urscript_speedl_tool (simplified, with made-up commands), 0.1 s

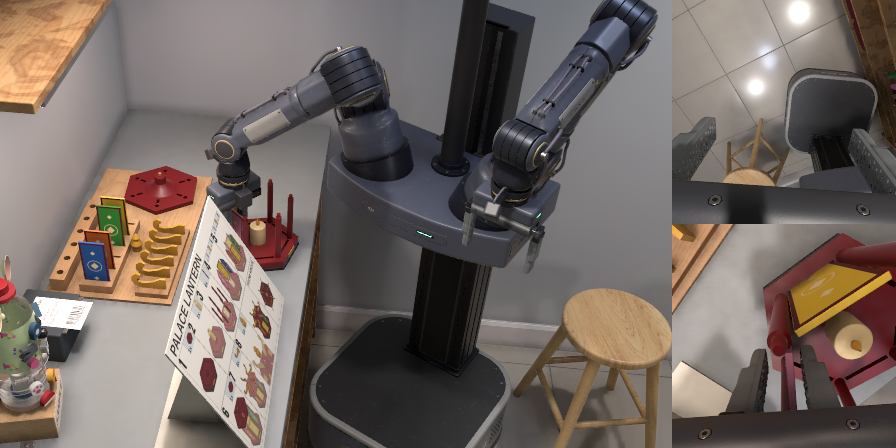R -161 1196 1498, 0 100 0, 75 0 67, 26. L 334 983 1189, 0 100 0, -82 0 58, 110. Base. Camera 1292, 3 62 79, 100 -5 0

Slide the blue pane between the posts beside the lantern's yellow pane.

right: speedl(in_tool([0.003, -0.011, -0.179, 0.00, 0.00, 0.00]), a=5)
right: rq_move(194)
left: speedl(in_tool([0.000, 0.000, 0.000, 0.00, 0.00, 0.00]), a=5)
left: rq_move(0)
set_base([0.000, 0.000, 0.00])
